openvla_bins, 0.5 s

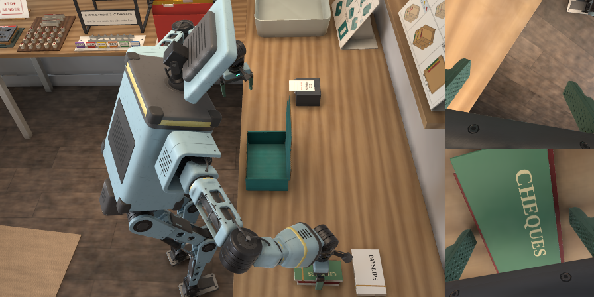R 324 418 1584, 6 66 75, -6 75 -66, 110. L 63 -251 1995, 8 65 76, -95 27 -14, 110. Base. Camera 2265, -7 -66 -75

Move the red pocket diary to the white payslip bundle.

129 132 132 128 128 128 255 128 128 128 128 128 128 254 128 128 128
